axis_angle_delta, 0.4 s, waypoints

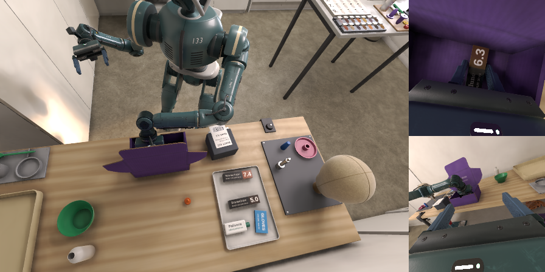R 294 -356 201, 79 61 -7, 60 -79 -14, 110. L 572 7 24, 45 21 -87, 43 -90 0, 42. Base. Camera 799 224 853, -45 -4 -89, -26 96 9

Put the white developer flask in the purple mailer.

left position: -0.5 0.1 6.2; rotation: 0.41 0.20 -0.89 1.1; gripper: 5.6
base: 0.0 0.0 0.0
